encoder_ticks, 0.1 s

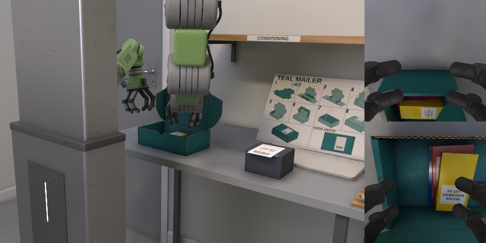R joints -38 17 34 66 110 160 56, 470 111 903, 0 1 -100, -3 100 1, 70, tips 19 -43 145, 18 43 146, -18 43 146, -18 -43 146. L joints 25 -6 72 44 126 153 -87, 489 346 906, 0 -19 -98, 100 -3 0, 50, tips 18 33 131, 18 -33 132, -18 -33 132, -18 33 132. Torso joints 697. Base. Camera -608 -703 1211, 78 59 -22, 61 -79 2
1614,2246,2439,2795,3297,3867,2686,70,19,-43,145,18,43,146,-18,43,146,-18,-43,146,2336,1982,2873,2545,3484,3788,1058,50,18,33,131,18,-33,132,-18,-33,132,-18,33,132,697,0,0,2048

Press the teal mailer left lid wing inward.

1688,2092,2594,2817,3280,3909,2504,53,19,-33,132,18,33,131,-18,33,131,-18,-33,132,2332,1972,2878,2553,3483,3789,1061,68,18,46,146,18,-42,145,-18,-42,145,-18,42,145,697,0,0,2048
